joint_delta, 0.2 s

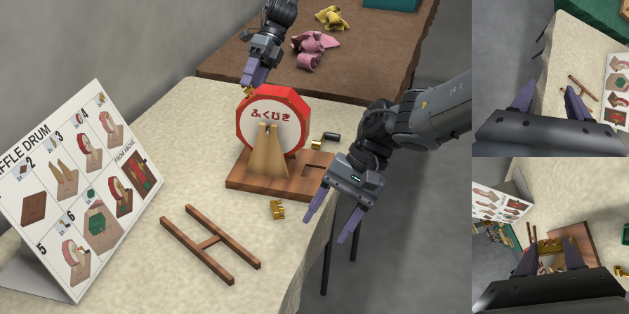R joints 8 54 -41 105 -34 -11 -52, 419 -182 182, 36 60 -72, -38 -61 -70, 47. L joints 21 77 -91 128 13 -62 -30, 272 359 174, 44 21 -87, 87 -34 35, 58. Torso joints 604. Base. Camera 391 1131 814, 4 -84 -54, -100 -5 0

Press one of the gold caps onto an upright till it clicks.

R465499528522492524630490 B500500500
